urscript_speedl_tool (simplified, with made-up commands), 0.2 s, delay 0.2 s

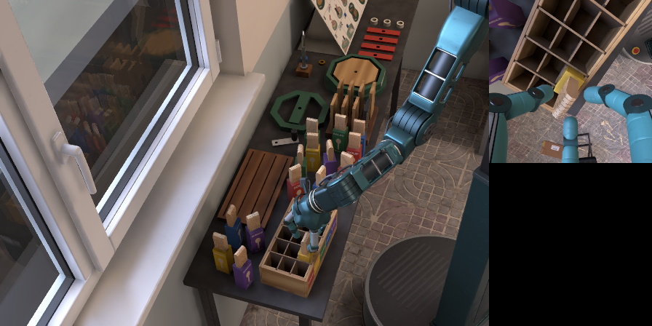R 47 1359 977, -8 100 2, 93 8 -37, 40, tips 0 -31 152, 23 14 151, -24 14 152. Base. Camera 1527, -7 73 68, 100 9 0

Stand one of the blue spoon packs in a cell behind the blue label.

speedl(in_tool([0.015, -0.010, -0.090, 0.00, 0.00, 0.00]), a=5)
rq_move(177)
set_thumb([0.000, 0.000, 0.000])
set_index([0.000, 0.000, 0.000])
set_middle([0.000, 0.000, 0.000])
set_base([0.000, 0.000, 0.00])
